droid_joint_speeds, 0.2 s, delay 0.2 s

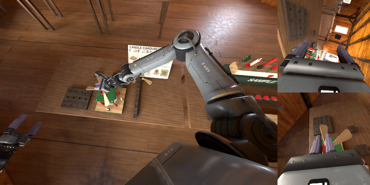R joints 88 27 -116 98 -9 -20 -82, 591 47 293, 54 62 -57, 75 -66 0, 17. L joints 16 65 -20 77 -33 31 -42, 601 458 310, 73 -61 -31, 24 -20 95, 94. Torso joints 526. Base. Head -35 69. Camera 206 -32 873, 30 -21 -93, -57 -82 0

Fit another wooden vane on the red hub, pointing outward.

[0.10, 0.12, -0.04, 0.18, -0.02, -0.02, 0.04, 0.82, 0.00, 0.00, 0.00, 0.01, 0.00, 0.00, 0.01, 0.00, -0.004, 0.000, 0.000, 0.00, 0.00, 0.00]
